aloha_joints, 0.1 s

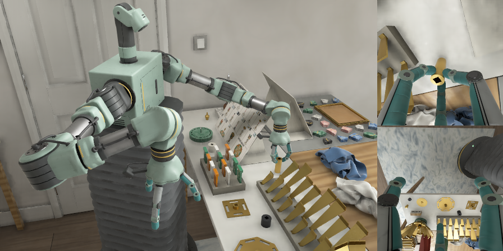R joints 117 86 -99 119 -127 131 77, 336 -452 372, 0 0 -100, 0 100 0, 142, tips 0 -82 147, 71 41 147, -71 41 147. L joints 56 31 -59 60 -144 95 118, 607 268 72, 7 -11 -99, -55 82 -14, 20, tips 0 14 142, 18 -7 144, -18 -7 145. Torso joints 433. Base. Camera 603 -1059 969, -27 83 -49, 95 30 -3
[0.985, 0.533, -1.034, 1.052, -2.520, 1.651, 2.059, 0.14, 0.000, 0.014, 0.142, 0.018, -0.007, 0.144, -0.018, -0.007, 0.145, 2.039, 1.495, -1.728, 2.076, -2.224, 2.293, 1.339, 1.00, 0.000, -0.082, 0.147, 0.071, 0.041, 0.147, -0.071, 0.041, 0.147, 0.433, 0.000, 0.000, 0.000]

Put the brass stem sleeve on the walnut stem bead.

[1.043, 0.576, -1.049, 1.152, -2.529, 1.751, 2.123, 0.03, 0.000, -0.001, 0.134, -0.012, 0.005, 0.125, 0.012, 0.004, 0.126, 2.040, 1.496, -1.727, 2.077, -2.224, 2.293, 1.338, 1.00, 0.000, -0.082, 0.147, 0.071, 0.041, 0.147, -0.071, 0.041, 0.147, 0.433, 0.000, 0.000, 0.000]
